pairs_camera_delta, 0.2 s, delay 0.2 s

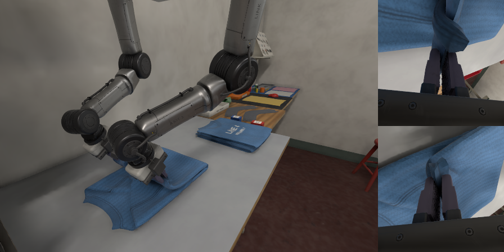R -258 100 663, 30 65 70, 50 -73 46, 8. L -87 144 550, 31 65 70, 51 -73 46, 8. Base. Camera 1232, 0 -93 -37

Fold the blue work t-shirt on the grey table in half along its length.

R: position x=-23 y=+42 z=-17 rotation rx=+3.4 ry=+0.8 rz=-2.0 grip=-1 | L: position x=-23 y=+42 z=-17 rotation rx=+3.2 ry=+0.9 rz=-2.1 grip=-1
